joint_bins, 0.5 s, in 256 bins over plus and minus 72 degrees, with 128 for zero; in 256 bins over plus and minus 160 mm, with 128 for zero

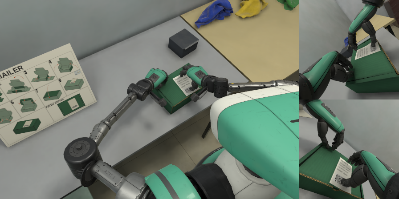R joints 51 63 -70 128 7 -62 73, 493 -171 896, 35 -3 -94, 93 10 34, 60, tips 16 9 125, 21 83 126, 4 84 125, -13 84 121, -27 86 109. L joints 76 33 -92 91 78 -16 -8, 541 -66 889, 23 -35 -91, -40 82 -42, 6, tips 15 -37 124, 21 -58 126, 4 -58 125, -12 -58 122, -28 -61 109. Torso joints 268. Base. Camera 14 300 1777, 45 -26 -85, -47 -88 2

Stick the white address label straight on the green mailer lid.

128 128 128 128 129 128 127 154 127 128 128 128 128 128 128 128 128 128 128 128 128 128 128 127 128 128 127 128 129 127 48 129 128 129 128 128 128 128 128 128 128 128 128 128 128 128 128 128 128 128
